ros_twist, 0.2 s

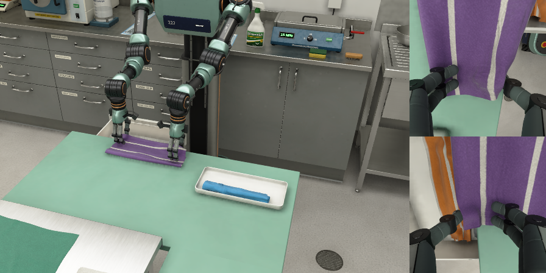R 611 -124 869, -4 3 -100, 100 0 -4, 39, tips 0 -29 145, 12 28 147, -12 27 147. L 651 133 870, 4 -2 -100, -100 1 -4, 56, tips 0 37 145, 12 -36 146, -12 -36 146. Base. Camera 1990 641 1884, -80 -24 -55, -29 96 1

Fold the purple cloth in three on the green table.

right_twist: {linear: {x: -0.011, y: 0.001, z: -0.006}, angular: {x: -0.01, y: -0.07, z: 0.01}}
right_gripper: {position: 0.039}
right_thumb: {thumb_x: 0.000, thumb_y: 0.000, thumb_z: 0.000}
right_index: {index_x: 0.000, index_y: 0.000, index_z: 0.000}
right_middle: {middle_x: 0.000, middle_y: 0.000, middle_z: 0.000}
left_twist: {linear: {x: -0.011, y: 0.000, z: -0.009}, angular: {x: 0.00, y: 0.00, z: 0.00}}
left_gripper: {position: 0.056}
left_thumb: {thumb_x: 0.000, thumb_y: 0.000, thumb_z: 0.000}
left_index: {index_x: 0.000, index_y: 0.000, index_z: 0.000}
left_middle: {middle_x: 0.000, middle_y: 0.000, middle_z: 0.000}
cmd_vel: {linear: {x: 0.000, y: 0.000}, angular: {z: 0.00}}
